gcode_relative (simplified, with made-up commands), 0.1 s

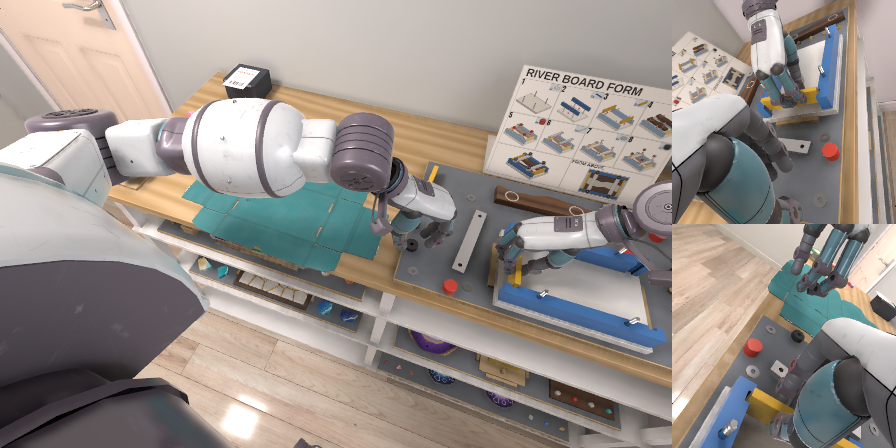R 581 -92 81, -1 5 -100, -20 98 5, 5, tips 21 42 153, 30 67 155, 5 68 154. L 481 100 146, 0 0 -100, -71 70 0, 33, tips 21 -32 153, 30 -85 155, 6 -85 154. Base. Camera 109 40 674, 49 32 -81, 55 -84 0

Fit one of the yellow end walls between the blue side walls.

T1 G91 G1 X0.6 Y-0.2 Z-2.0 A0.0 B0.0 C0.0 S0.0
T1 M100 (index) 0.1 1.1 0.9
T2 G91 G1 X0.0 Y0.0 Z0.0 A0.0 B0.0 C0.0 S32.7
